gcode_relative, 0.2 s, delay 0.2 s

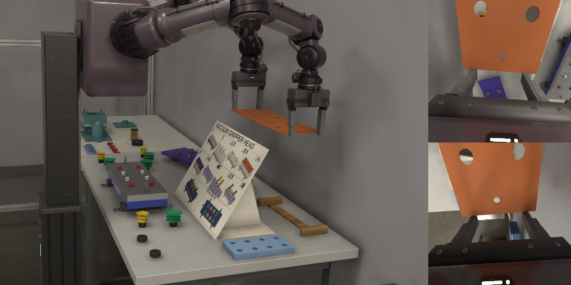R 541 -312 322, -1 -3 -100, 100 1 -1, 80. L 536 87 324, 0 3 -100, -100 -1 0, 80. Base. Camera -244 -1627 640, 35 91 -23, 94 -35 4

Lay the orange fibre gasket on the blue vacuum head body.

T1 G91 G1 X-1.3 Y1.3 Z1.2 A0.0 B0.0 C0.0 S79.8
T2 G91 G1 X-1.5 Y1.1 Z0.6 A0.0 B0.0 C0.0 S80.0
M100 (base) -35.7 27.5 0.0
